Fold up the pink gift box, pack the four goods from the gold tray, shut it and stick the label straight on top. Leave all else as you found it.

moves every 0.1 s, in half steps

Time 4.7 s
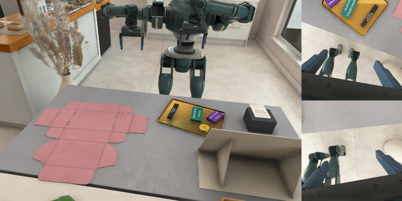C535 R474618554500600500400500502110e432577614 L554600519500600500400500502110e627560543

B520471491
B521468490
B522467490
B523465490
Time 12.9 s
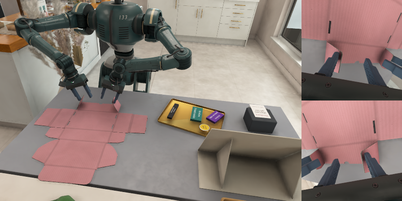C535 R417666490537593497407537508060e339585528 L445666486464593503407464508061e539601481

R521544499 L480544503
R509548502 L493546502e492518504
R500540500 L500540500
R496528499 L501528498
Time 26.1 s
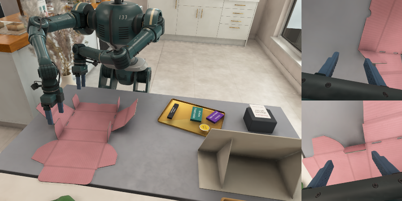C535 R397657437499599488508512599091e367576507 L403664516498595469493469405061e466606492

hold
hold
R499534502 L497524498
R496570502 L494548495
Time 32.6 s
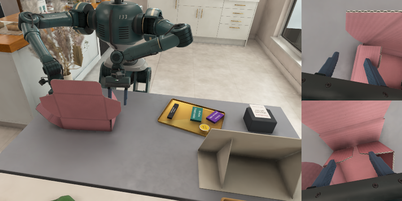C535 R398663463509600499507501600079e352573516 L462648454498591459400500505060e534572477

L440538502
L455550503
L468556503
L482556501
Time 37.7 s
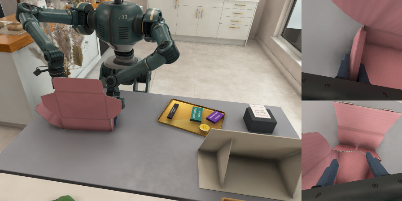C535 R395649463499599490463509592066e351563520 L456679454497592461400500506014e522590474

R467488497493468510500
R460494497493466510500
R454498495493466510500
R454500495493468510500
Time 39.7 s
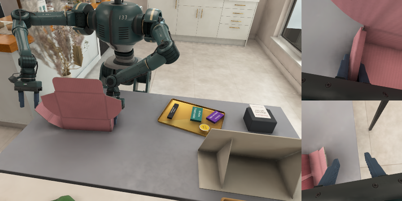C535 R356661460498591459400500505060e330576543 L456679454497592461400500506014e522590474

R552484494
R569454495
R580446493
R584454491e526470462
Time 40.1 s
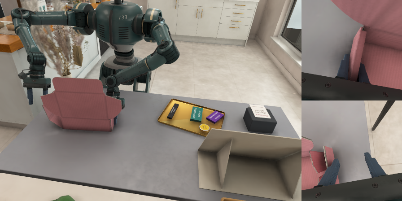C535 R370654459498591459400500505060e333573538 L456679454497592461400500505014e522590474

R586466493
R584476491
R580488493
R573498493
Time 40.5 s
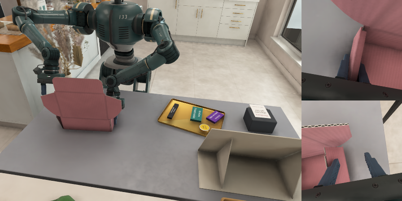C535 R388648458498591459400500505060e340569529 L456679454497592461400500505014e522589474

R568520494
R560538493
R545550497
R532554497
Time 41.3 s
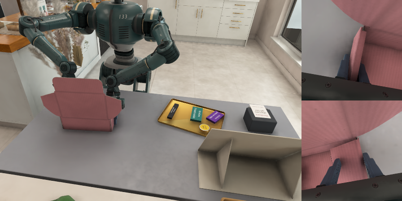C535 R403665457498591459400500506049e351579517 L456679454497592461400500506014e522590474

R492538501
R494542501503500500493
R493538500502500501500
R496534499502500501494
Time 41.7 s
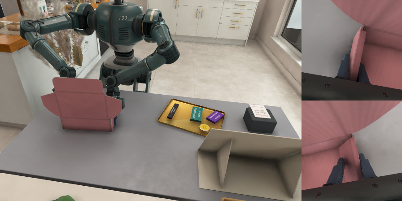C535 R402672457498591459400500506035e351583517 L456679454497592461400500505014e522590474

R488522499501502506500
R487512500502504511490
R482502501502506514486
R479500501502508514500
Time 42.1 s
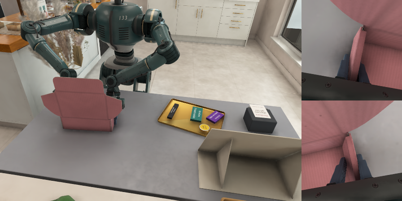C535 R400673458495591459400498507024e351583516 L456679454498592461400500505014e522590474

R478506499501508516490
R480506497501506516490
R484506498502504514490
R487506498503504512491
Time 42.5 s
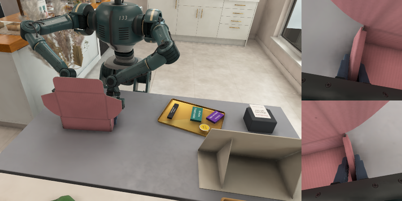C535 R399673458493591459400496508015e351583517 L456679454497592461400500506014e522590474

hold
R495504496503504510496
R495502496
R495514496502502504496
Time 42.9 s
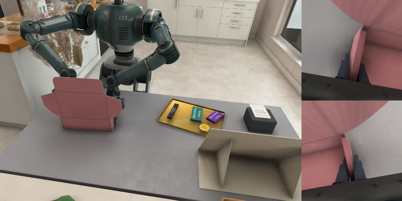C535 R398674458492591459400495508011e351583516 L456679454497592461400500506014e522590474

R498532496502498494500
R498544496502498491500
R497554498501500498500
R496552499
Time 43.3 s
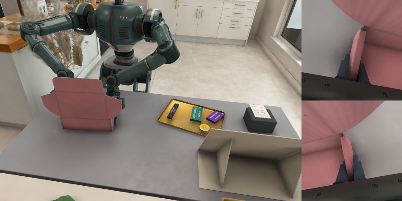C535 R399676457498591458400501506009e350586518 L456679454497592461400499505014e522590474

R496546502
R496542502504500501504
R496540502
R496538502
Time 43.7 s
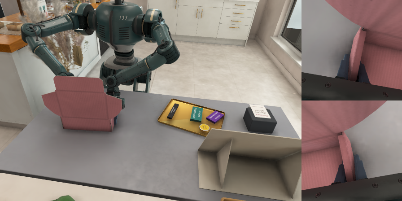C535 R399679458498591460400500506014e351587517 L456679454497592461400500505014e522590474

hold
R496532499497500500500
hold
hold
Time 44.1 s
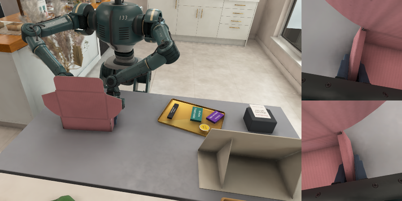C535 R399679458499592461400501505013e351587517 L456679454497592461400500505014e522590474

hold
R494530498
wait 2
R497508498 L505502496
R502488497496498502500 L510492497
R524486501494500501500 L531490499
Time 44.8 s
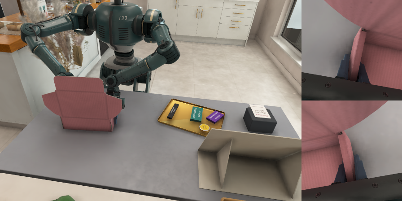C535 R399679458499592462400500505013e351586517 L457678454498592461400500505014e523589474

R548490506494502501500 L552492502
R561496509496502502500 L559498505499502502500
R560500508497504500500 L558500504500504500500
R560502510 L559500505498504499500e551484516
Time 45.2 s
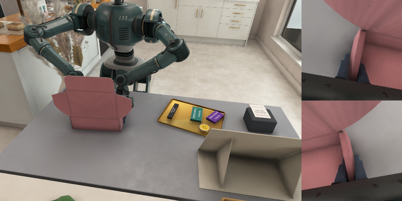C535 R411677460497591459400500507013e357588513 L469677455497592460400500507014e535587477

R560500513500502500500 L559500505
R562500512500504500500 L561502506500502500500
R560502510 L561504506e567512534
R560500510500502500500 L558502504500504500500e565514537
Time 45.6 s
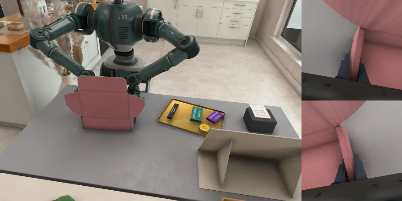C535 R423677462496591459400500509014e366590508 L481677456496591459400500509014e547586483

R562500512500502500500 L559502505e558504536
R562502512500504500500 L559500505500504500500e560506543
R554502511 L554500506e557504544
R534502508 L535502504
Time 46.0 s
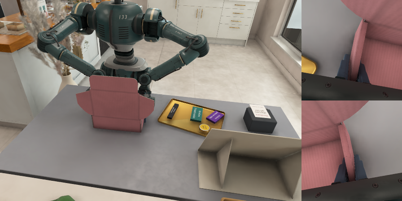C535 R437677465495591459401500511013e376593505 L496677457495591460401500511014e561587492

hold
R498500499
R498500499
R500500500500500500508 L500500500500500500508
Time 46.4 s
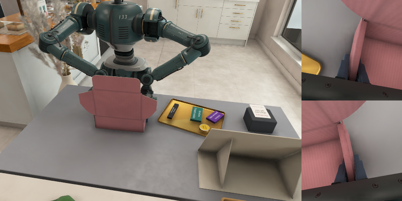C535 R439677465495591459401500511013e377593504 L497677458495591459401500512014e562587493

hold
hold
hold
hold
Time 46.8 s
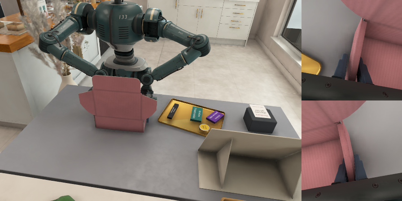C535 R439677465495591459401500511013e377593504 L497677458495591459401500512022e562587493

hold
hold
hold
R500496497500500500503 L501498498500500500503
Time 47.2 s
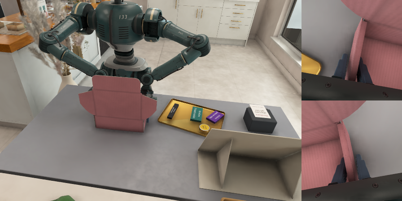C535 R439677465495591459401500511021e377593504 L497677458495591459401500512022e562587493

R500478490 L500488490
R498458483500500500503 L498476483
R497448480 L497470480
R497444480501500498506 L499468482500500500505
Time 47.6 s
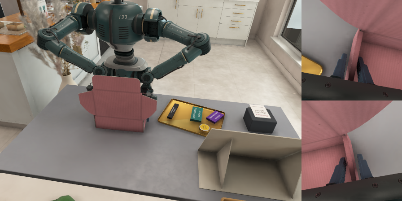C535 R438670462495591459401500511028e376588504 L496673455495591460401500512025e562585493

R492426487 L500456487
R480412497501504498504 L501442496500500500503
R446430504500514493500 L502436501
R415462506504526485504 L504440501501500498507
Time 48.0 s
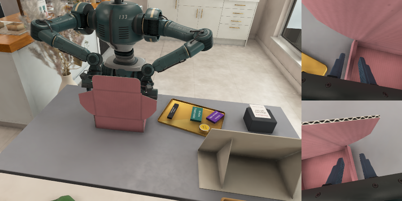C535 R432653461496592460401503516038e368578507 L497661453495591459401500512033e565580496

R398478505503530482500 L510456503507502498500
R392482506503530482504 L516472505512506497506
R393484509505530484500 L520484507515510497500
R391484508505532484504 L521490509518510496508
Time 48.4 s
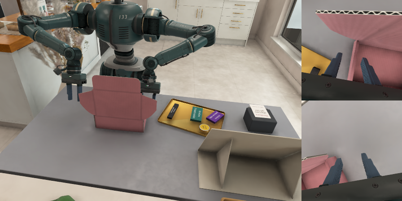C535 R412649462500593463408514536046e348577520 L499654454495594465401501515046e568577499

R392482506503530482500e433490572 L524496508518510496500
R394482507503530482503e440492572 L527498508518512496507e509490512
R396482508505530484500 L527498511519512495500
R394484507505530484504 L527498511518510493507
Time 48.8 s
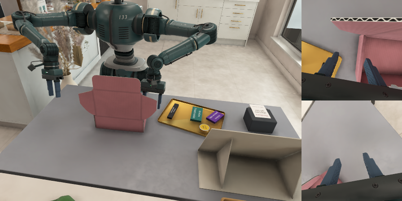C535 R386644464504594466423525559052e334576536 L506653456496598481403501525061e570575502

R395484506505530484500 L527498511516510495500
R392482506505530484503 L528498509518512496507
R392482506505530484500 L528498509519512495500
R401484508504528485500 L524498508518510496500
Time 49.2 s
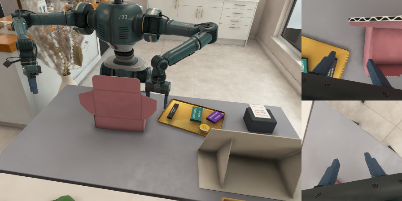C535 R362640465509594468443531576059e326577550 L512652459499600495406500533075e571575503

R439490504502518491500 L515498504511506498500
R482498501 L506500502504502498500
hold
R502500501500500500500 L500500500
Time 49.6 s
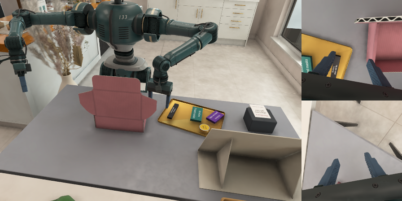C535 R354639465510594468450533580059e325578553 L514652459500600500407500536075e571575503

R500500500
hold
B498503501
B495509503
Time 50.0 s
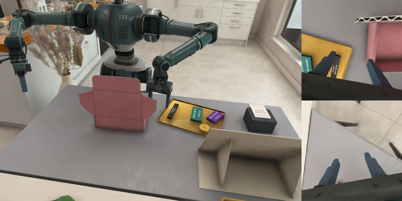C535 R355639465511594468450533580059e326578554 L514652459500600500407500536075e572575503

B491516504
B487522506
B484527507
B482530508
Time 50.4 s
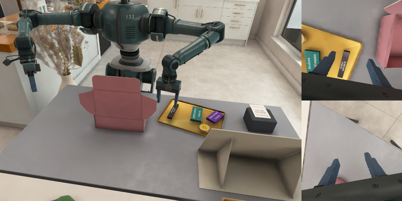C535 R367639467511594468449533579059e336578554 L526652464500600500406500534075e583575508

B481532509
B481533510
B481533509
B481532509
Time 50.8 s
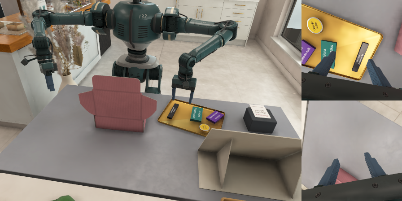C535 R386639469512594468447533578059e353578556 L546652470500600500405500531075e601575517

B482530508
B485526507
B488521506
B491515504
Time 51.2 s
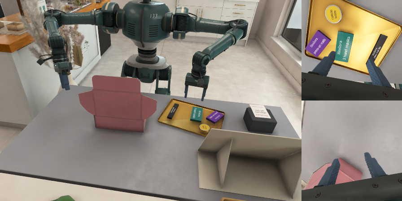C535 R402639471513594469445533577059e367578557 L562652477500600500404500529075e615575524

B494509503
hold
hold
hold
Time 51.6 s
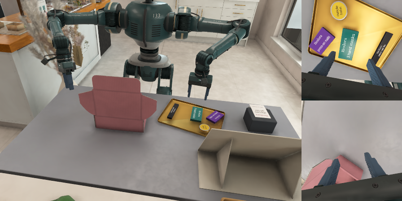C535 R405639472513594469444533576059e369578558 L564652478500600500404500529075e618575526

hold
hold
L496542495
L497580490
